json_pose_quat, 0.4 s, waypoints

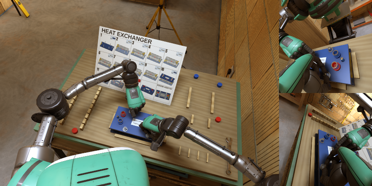R 406 -56 72, 0 0 -100, 47 88 0, 0, tips 18 36 106, 19 59 108, 7 43 67, -10 40 59, -21 40 54. L 497 47 72, 0 0 -100, 85 53 0, 1, tips 18 -34 107, 19 -57 109, 6 -43 65, -10 -40 58, -21 -40 53. Base. Camera 14 -89 907, 58 13 -81, 26 -96 4
{"right": {"position": [0.406, -0.056, 0.072], "rotation": [0.000, -0.241, -0.971, 0.002], "gripper": 0.000, "thumb": [0.018, 0.036, 0.106], "index": [0.019, 0.059, 0.108], "middle": [0.007, 0.043, 0.067], "ring": [-0.010, 0.040, 0.059], "little": [-0.021, 0.040, 0.054]}, "left": {"position": [0.497, 0.047, 0.072], "rotation": [0.002, 0.483, 0.876, 0.000], "gripper": 0.001, "thumb": [0.018, -0.034, 0.107], "index": [0.019, -0.057, 0.109], "middle": [0.006, -0.043, 0.065], "ring": [-0.010, -0.040, 0.058], "little": [-0.021, -0.040, 0.053]}, "base": [0.000, 0.000, 0.000]}

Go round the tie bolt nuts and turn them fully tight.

{"right": {"position": [0.405, -0.056, 0.071], "rotation": [0.000, -0.240, -0.971, 0.003], "thumb": [0.020, 0.053, 0.095], "index": [0.022, 0.039, 0.095], "middle": [0.007, 0.044, 0.063], "ring": [-0.010, 0.041, 0.057], "little": [-0.022, 0.042, 0.051]}, "left": {"position": [0.496, 0.048, 0.071], "rotation": [0.002, 0.525, 0.851, 0.000], "gripper": 0.000, "thumb": [0.020, -0.054, 0.095], "index": [0.023, -0.037, 0.094], "middle": [0.006, -0.044, 0.063], "ring": [-0.010, -0.042, 0.056], "little": [-0.021, -0.040, 0.052]}}
